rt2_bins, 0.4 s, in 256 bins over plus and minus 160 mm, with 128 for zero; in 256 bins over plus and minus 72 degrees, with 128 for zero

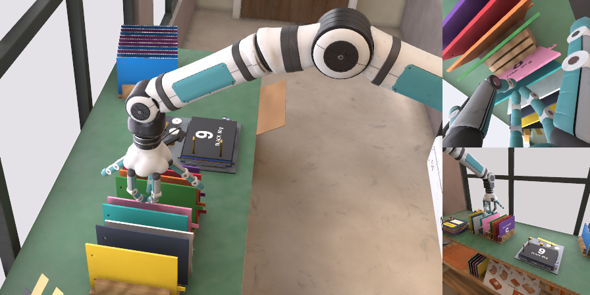R 757 -13 182, 0 0 -100, -5 100 0, 12, tips 0 -14 146, 112 -36 130, 8 11 147, -8 11 147, -113 -37 129. Base. Camera 462 920 1076, 11 -78 -61, -98 -19 6

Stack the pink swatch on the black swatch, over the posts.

0 128 127 125 128 128 128 236 128 128 128 128 128 128 128 128 128 128 128 128 128 128 128 128 128 128
